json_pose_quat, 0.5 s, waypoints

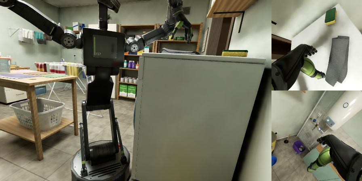R 335 -328 1435, 23 -7 -97, 91 -33 24, 96, tips 15 -12 123, 21 106 124, 4 106 125, -13 107 122, -28 104 102. L 371 397 1266, -16 -12 -98, -45 -87 18, 85, tips 15 3 124, 21 -97 126, 4 -97 125, -13 -97 122, -27 -94 108. Camera 1027 -208 1135, -87 43 -24, 43 90 6
{"right": {"position": [0.335, -0.328, 1.435], "rotation": [0.098, 0.812, 0.571, 0.075], "gripper": 0.096, "thumb": [0.015, -0.012, 0.123], "index": [0.021, 0.106, 0.124], "middle": [0.004, 0.106, 0.125], "ring": [-0.013, 0.107, 0.122], "little": [-0.028, 0.104, 0.102]}, "left": {"position": [0.371, 0.397, 1.266], "rotation": [0.078, 0.965, -0.241, -0.063], "gripper": 0.085, "thumb": [0.015, 0.003, 0.124], "index": [0.021, -0.097, 0.126], "middle": [0.004, -0.097, 0.125], "ring": [-0.013, -0.097, 0.122], "little": [-0.027, -0.094, 0.108]}}

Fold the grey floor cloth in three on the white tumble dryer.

{"right": {"position": [0.334, -0.330, 1.435]}, "left": {"position": [0.340, 0.343, 1.260], "rotation": [-0.109, 0.980, -0.167, -0.028], "gripper": 0.049, "thumb": [0.015, -0.023, 0.123], "index": [0.021, -0.079, 0.126], "middle": [0.004, -0.082, 0.125], "ring": [-0.013, -0.081, 0.122], "little": [-0.027, -0.082, 0.109]}}
